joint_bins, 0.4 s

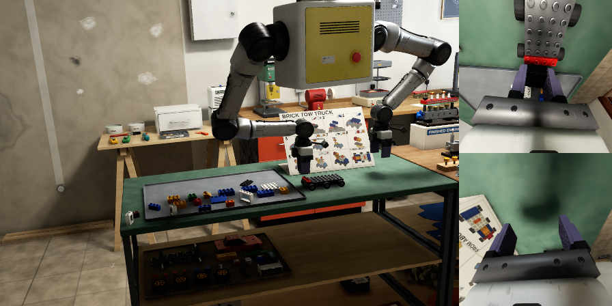R joints 18 82 -91 125 24 -46 -6, 140 -400 922, 0 0 -100, -98 19 0, 77. L joints 37 12 -106 109 32 -87 1, 178 -29 901, 0 0 -100, -96 27 1, 31. Torso joints 565. Camera -1247 892 1436, 89 -37 -26, -40 -92 -6

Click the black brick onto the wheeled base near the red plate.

128 128 128 129 128 128 128 209 118 108 127 107 123 128 144 0 127
